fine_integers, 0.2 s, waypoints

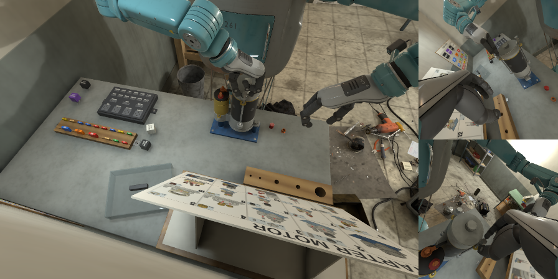R 438 59 252, -1 1 -100, -22 97 1, 9, tips 16 29 124, 15 64 125, 6 43 74. L 496 249 261, 0 0 -100, -24 97 0, 36, tips 15 -21 124, 24 -72 125, 6 -72 125. Base. Camera 847 83 668, -49 -16 -85, -26 97 -4
43761,5881,25172,3508,-31128,-172,946,1569,2939,12433,1521,6428,12529,644,4342,7370,49558,24921,26139,-3779,31165,66,3620,1543,-2106,12410,2357,-7247,12548,648,-7204,12538,0,0,0

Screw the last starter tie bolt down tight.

43754,5885,25272,10936,-29357,-260,969,1579,2921,12432,1504,6409,12521,638,4353,7398,49548,24926,26226,-3775,31159,51,3638,1557,-2083,12412,2335,-7238,12547,645,-7223,12544,5,-5,-2
